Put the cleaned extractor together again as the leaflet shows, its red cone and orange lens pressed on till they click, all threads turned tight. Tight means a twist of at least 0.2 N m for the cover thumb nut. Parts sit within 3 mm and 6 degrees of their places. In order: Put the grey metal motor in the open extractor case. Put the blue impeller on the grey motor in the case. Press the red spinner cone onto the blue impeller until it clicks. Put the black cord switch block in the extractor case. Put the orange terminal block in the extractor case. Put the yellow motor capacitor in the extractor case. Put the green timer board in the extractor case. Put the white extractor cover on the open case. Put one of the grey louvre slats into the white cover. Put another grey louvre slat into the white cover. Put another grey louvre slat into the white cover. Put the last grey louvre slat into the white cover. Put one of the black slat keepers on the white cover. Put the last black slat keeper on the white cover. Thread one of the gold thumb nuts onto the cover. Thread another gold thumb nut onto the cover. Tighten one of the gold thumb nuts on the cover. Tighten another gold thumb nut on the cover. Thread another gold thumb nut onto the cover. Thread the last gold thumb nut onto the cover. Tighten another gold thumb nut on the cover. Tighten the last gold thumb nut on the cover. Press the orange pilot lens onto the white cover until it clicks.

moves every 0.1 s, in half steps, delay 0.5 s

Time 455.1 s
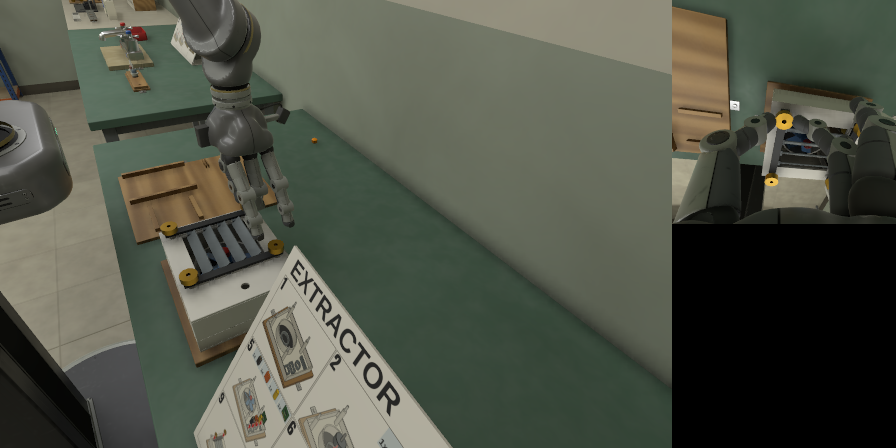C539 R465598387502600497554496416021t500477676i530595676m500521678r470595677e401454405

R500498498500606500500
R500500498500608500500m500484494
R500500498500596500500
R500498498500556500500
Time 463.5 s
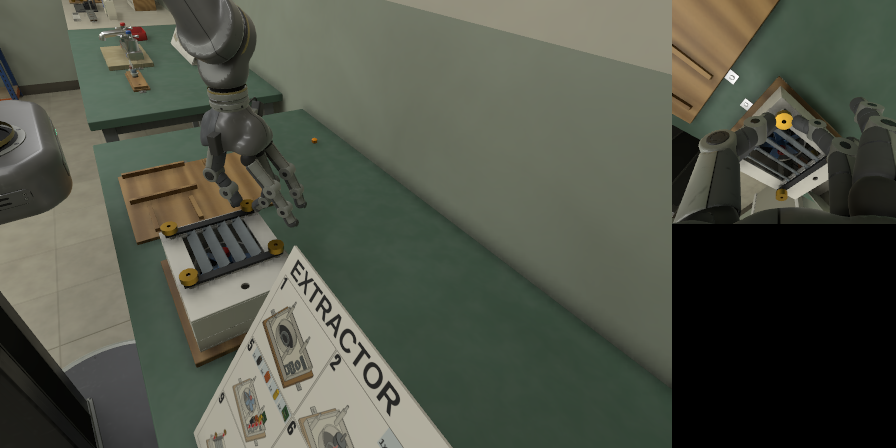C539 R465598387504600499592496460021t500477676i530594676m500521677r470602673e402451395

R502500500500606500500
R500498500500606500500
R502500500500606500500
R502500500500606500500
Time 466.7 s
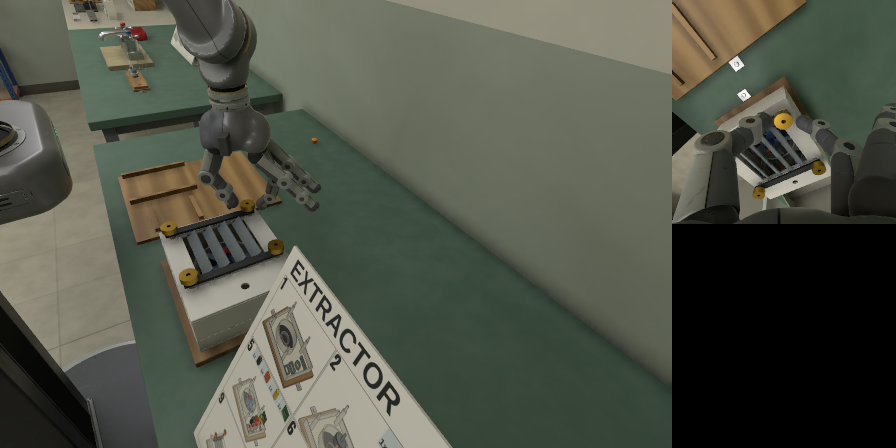C539 R466598388504600500600496505032t500471676i530623659m500527678r470625657e403450392

R500500498500400500500
R502500500500400500500
R502500500500400500500
R500500500500398500500
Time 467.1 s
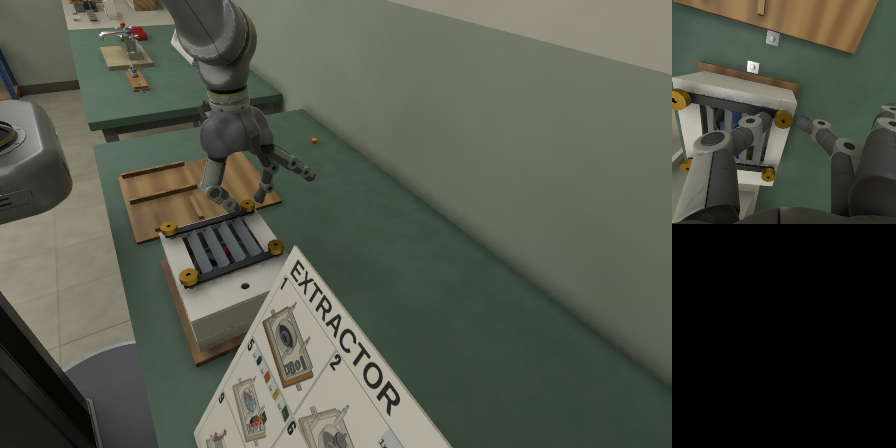C539 R465597387503600503568496573032t500471676i530623659m500527678r470625657e404449385

R500500500500396500500
R502500500500394500500
R502502500500394500500
R500502500500396500500
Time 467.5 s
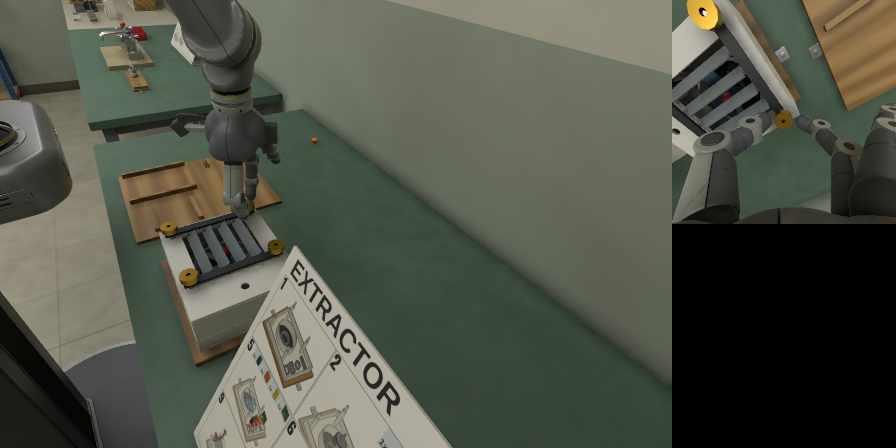C539 R466597387500600504497496600032t500471676i530622659m500527678r470625657e407449380

R500502502500424500500e506502499
R500502502500466500500
hold
R500500498
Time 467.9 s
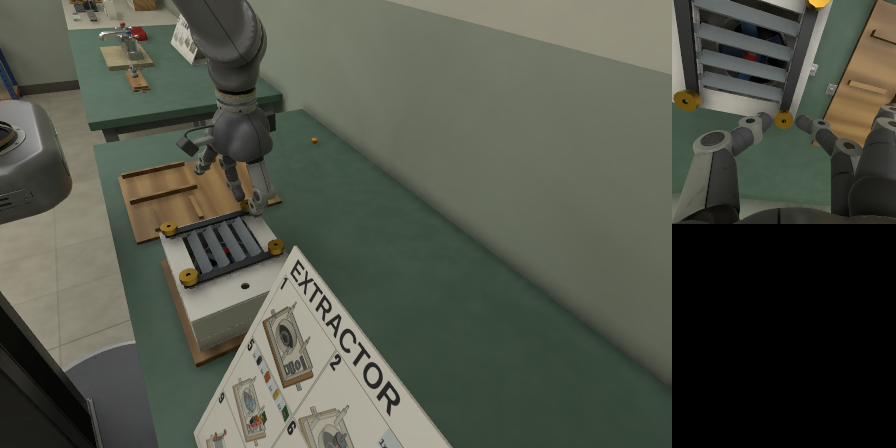C539 R466597387497600503426496567032t500471676i530622659m500527678r470625657e409449376

hold
hold
Rt500505500i500502498m500495500
hold
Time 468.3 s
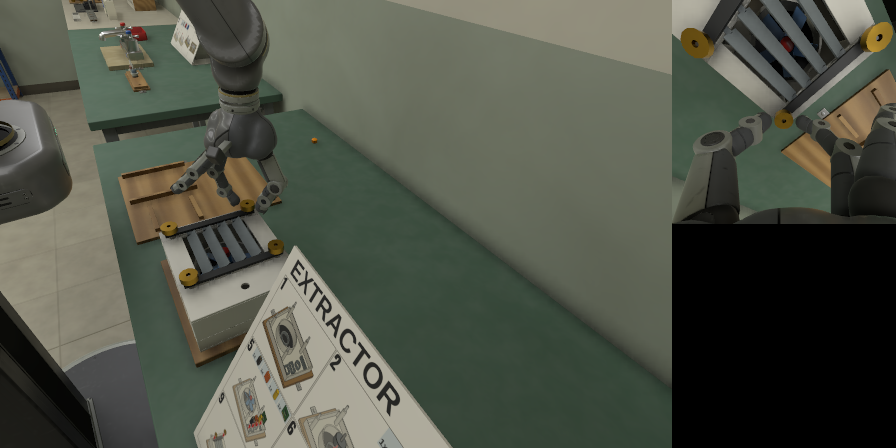C539 R466598388496600501404496527032t500471676i530622659m500527678r470625657e410450375

Rt500505500
Rt500505500i500503497m500495500
Rt500503499i500503497m500495498r500499501
Rt500507497i500499500m500487495r500493506
R500500500500510500500t500512495i500496503m500480492
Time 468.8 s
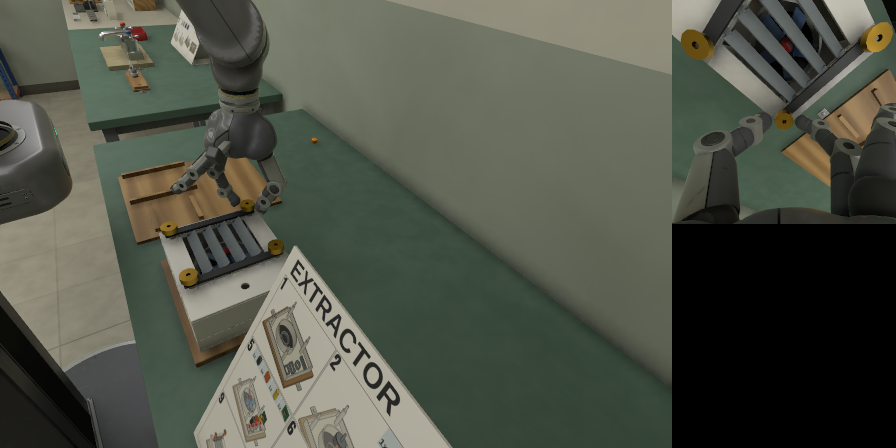C539 R466598387496600501404496528029t500472676i530622660m500525678r470625657e410450375

R500500500500550500500i500493505r500493506
R500498500500590500500t500512496i500494504m500480493r500492506
R500498500500606500500t500512496i500497502r500492506
R500498500500606500500i500499500r500492506
R500498500500606500500r500492505
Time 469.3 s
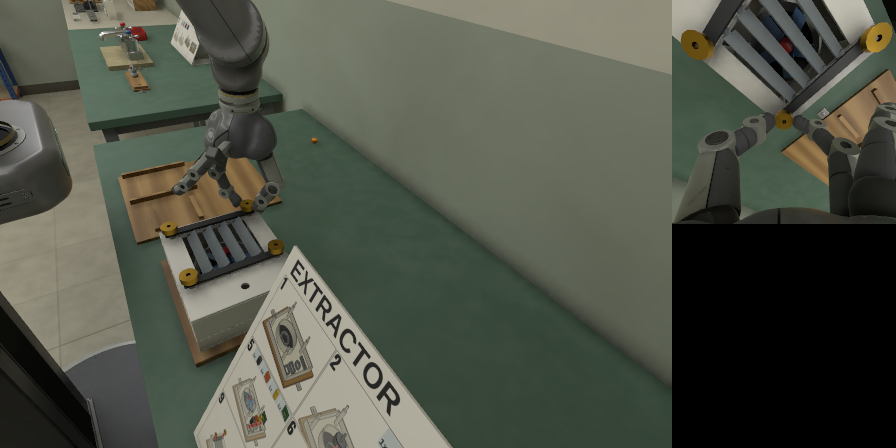C539 R466598387496600501404496529022t500476676i530619662m500522678r470622659e410450375

R500498500500606500500r500492505
R498498500500606500500
R498498500500602500500i500505497r500493504
R500498500500602500500
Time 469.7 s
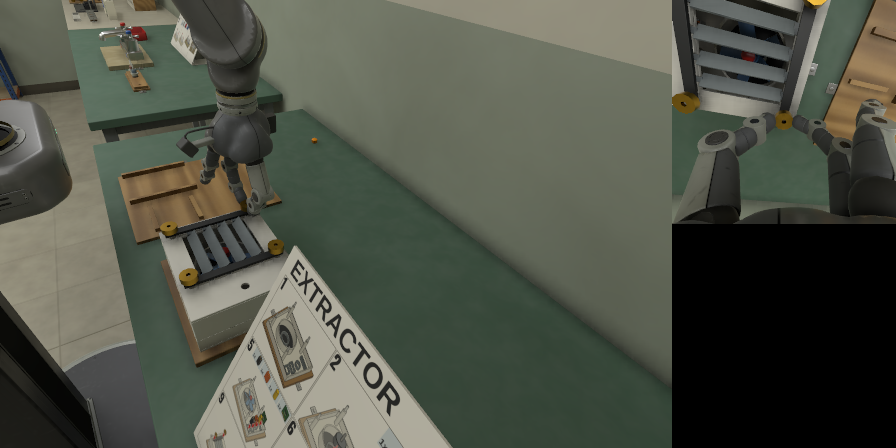C539 R466598387498600503443496582021t500477675i530606671m500521678r470613667e409449377

R500498500500602500500e489502527
R498498500500600500500m500481493r500497502
R498500500500600500500
R500500500500602500500
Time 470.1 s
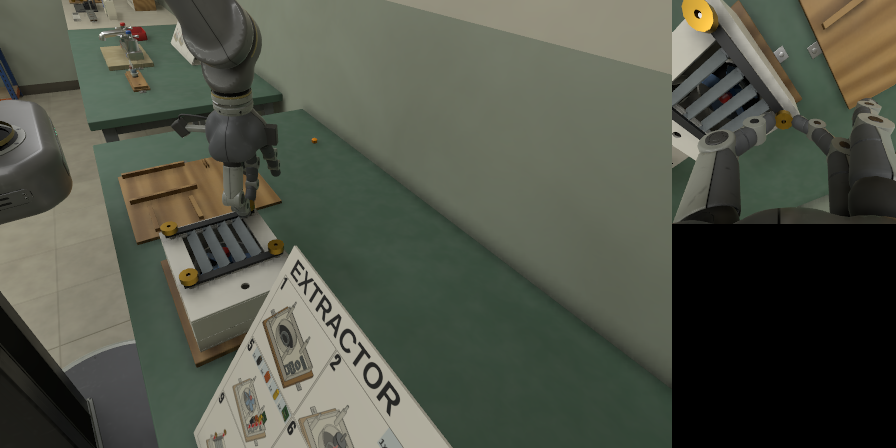C539 R466598387501600504510496599021t500476675i530603674m500521678r470605671e407449380

R500498502500602500500t500511496m500482493r500500499
R500498502500604500500e489508543
R500500500500606500500
R500498502500606500500r500497501
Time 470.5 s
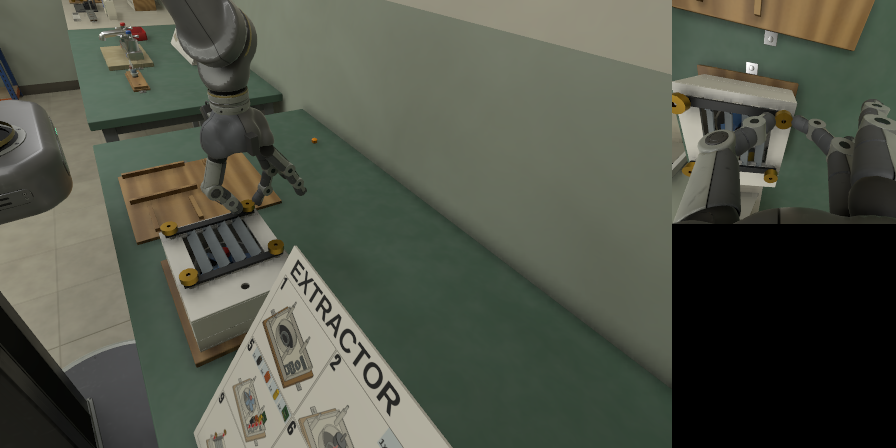C539 R466598387504600502583496556021t500476675i530608671m500521678r470600675e405449386

R500498502500606500500
R500500500500606500500
R500498502500606500500e490528565
R500498502500606500500
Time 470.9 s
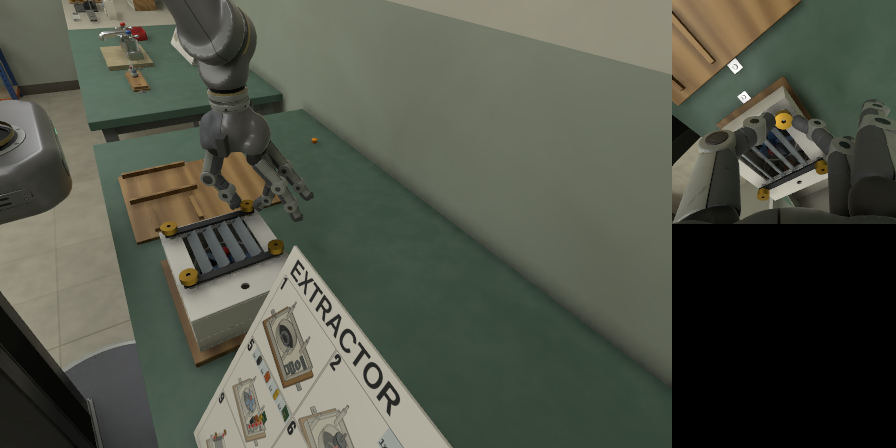C539 R465598387504600500599496490021t500476675i530608671m500521678r470598675e403450393

R502500500500606500500
R502500500500606500500
R500498500500606500500
R502498500500608500500
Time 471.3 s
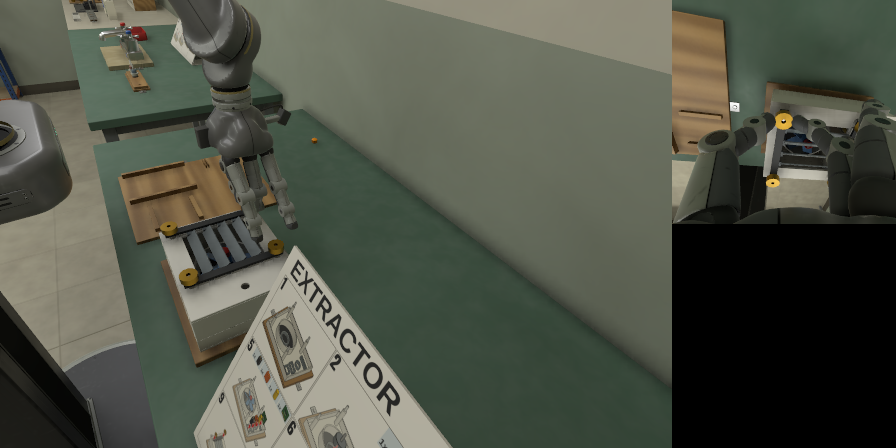C539 R465598387503600497560496420021t500476675i530608670m500521678r470596676e401454404

R502500500500606502500
R502498500500606502500
R500498500500606500500
R500498500500574500500
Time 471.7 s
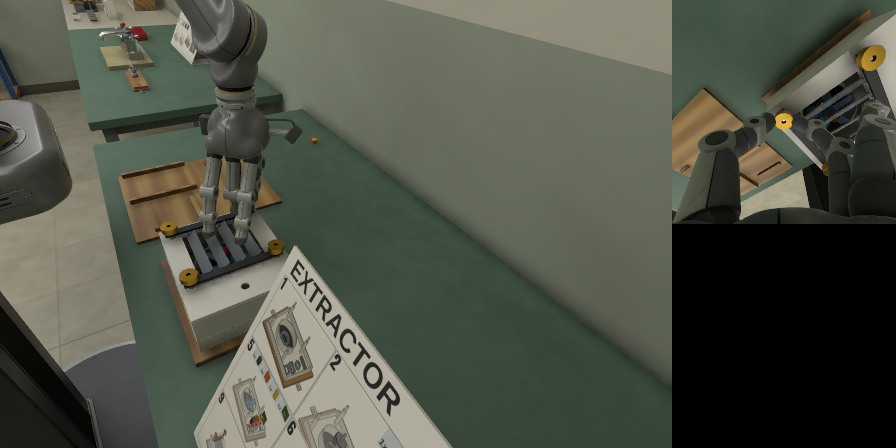C539 R465598387499600496473496404021t500476675i530608670m500521678r470596676e400462419

R502498500500530500500
hold
hold
R500498500500490500500t500507498m500488496
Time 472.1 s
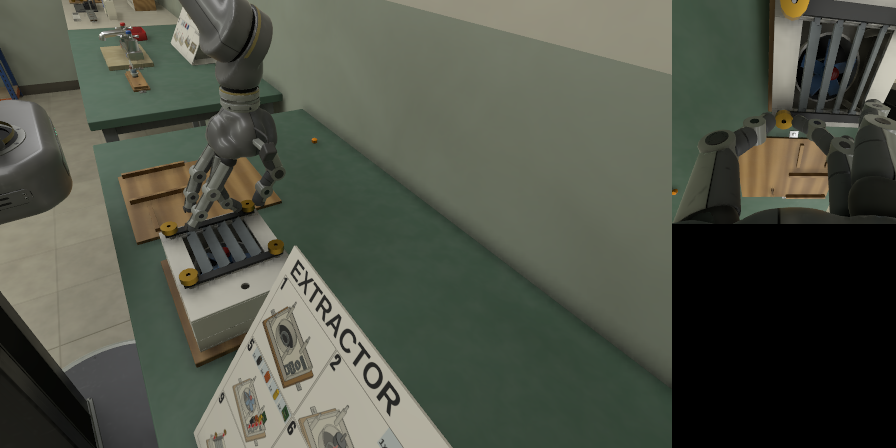C539 R466598387496600498411496455021t500477675i530608670m500521678r470596676e400474433

R500496500500476500500t500502499m500497499
R500496500500442500500t500499500m500501500
R500498500500408500500t500497500m500502500
R500500498500394500500t500496500m500503500
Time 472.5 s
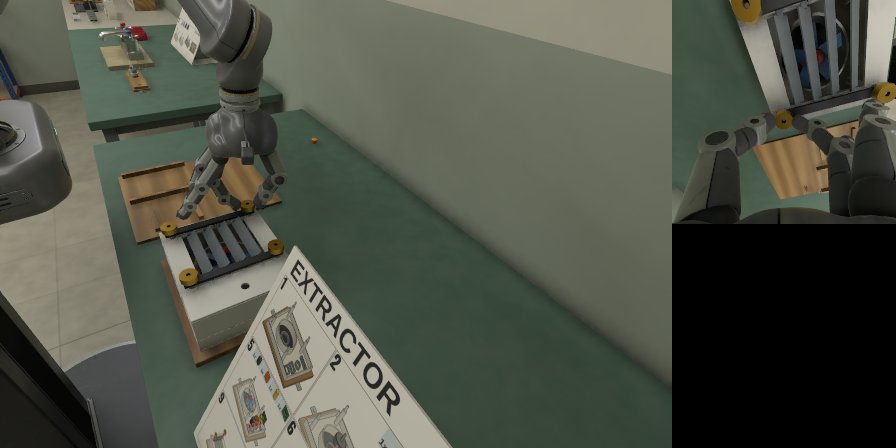C539 R466598387496600499403496477021t500477675i530608670m500521678r470596676e400479438

R500500500500394500500t500496500m500503500
R498500502500394500500i500502499m500503500r500504498
R498500500500394500500i500508494r500515492
R498500498500396500500t500499500i500507495r500517491
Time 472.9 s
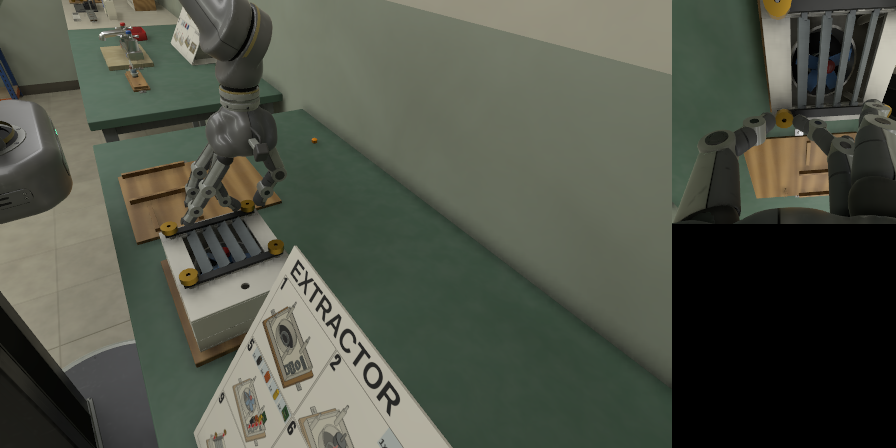C539 R466598388496600498414496448023t500476675i530608670m500523678r470596676e399476435

R500498500500396500500i500513490r500516490
R500498500500396500500r500515489
R498500500500396500500t500499500i500506495r500512490
R498500500500394500500i500505495r500509493
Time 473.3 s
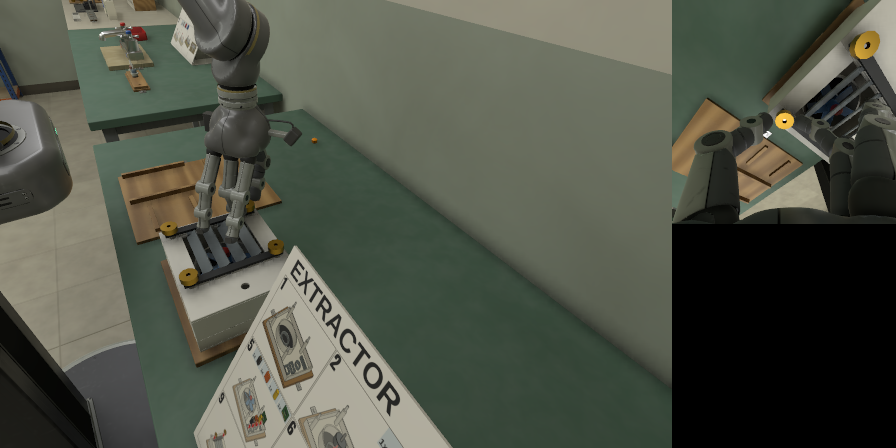C539 R466598388498600496470496405030t500472675i530608670m500526678r470596676e399464422

R498498500502396500500i500504496
R500498498502396500500r500502498
R500500498500396500500
R500500498500398500500
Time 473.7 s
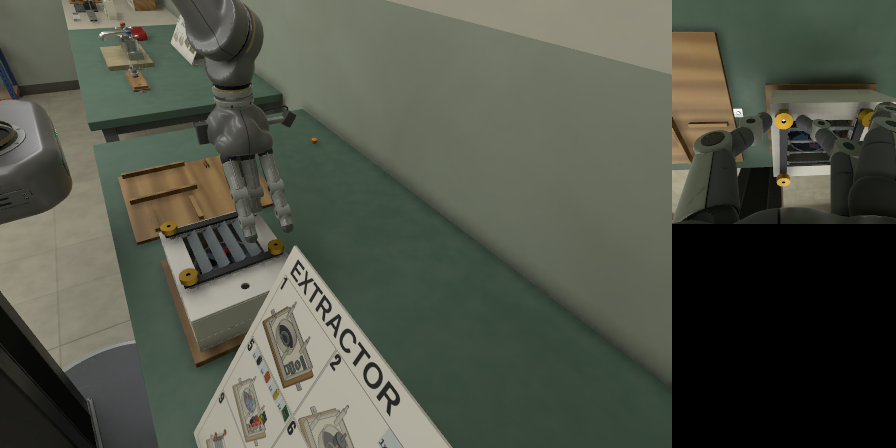C539 R466598387502600496557496418032t500472675i530620661m500527678r470618663e400455408

R500500500500400500500i500501499
R498500498500400500500
R500500498502400500500
R500500500502400500500
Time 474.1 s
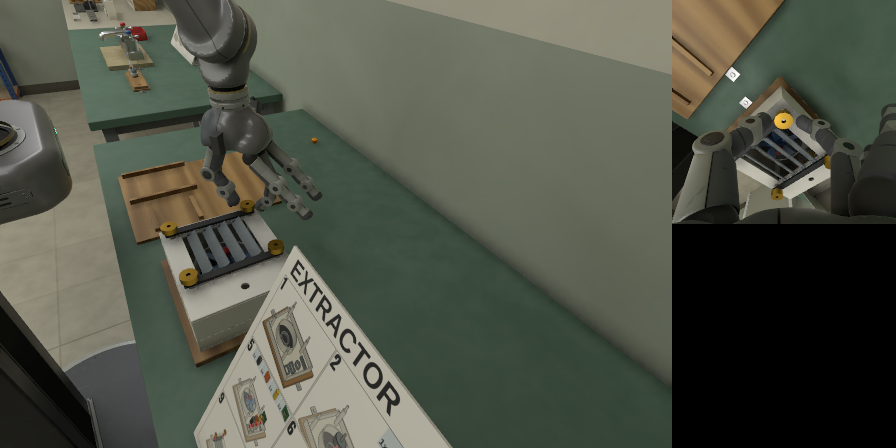C539 R466598387504600499599496485032t500471676i530624658m500527678r470624658e402451395

R502500500500400500500e508500483
R502500500500400500500
R500500500500396500500
R500498498500394500500
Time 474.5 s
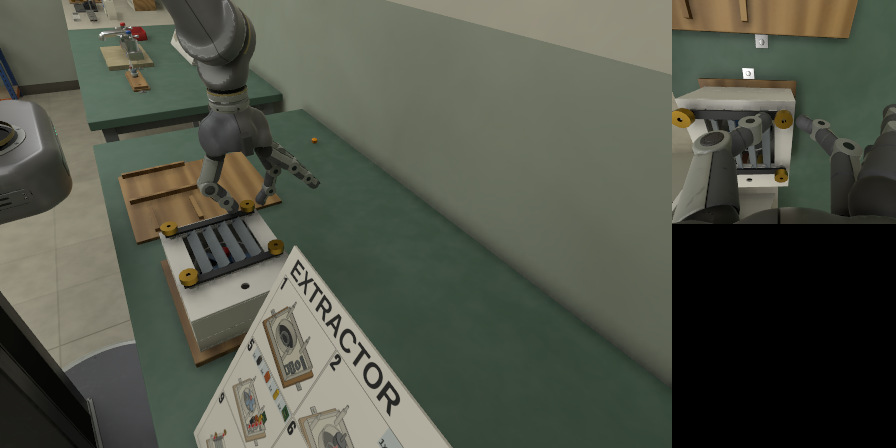C539 R465598387504600502586496551033t500471676i530624657m500527678r470624657e404449386

R500498498500396500500
R502500500500396500500
R502502502500396500500
R502502502500394500500
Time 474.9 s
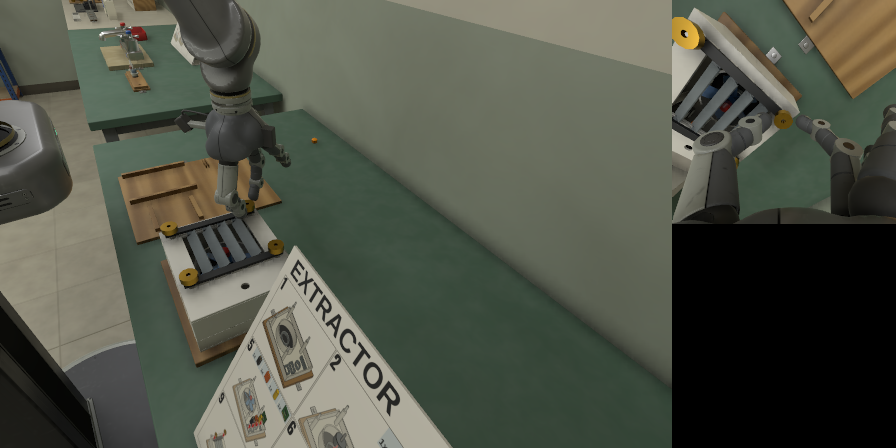C539 R465598387501600504516495599033t500471676i530625657m500527678r470624657e406449382

R500502500500396500500
R500502500500428500500
R500502500500472500500
hold
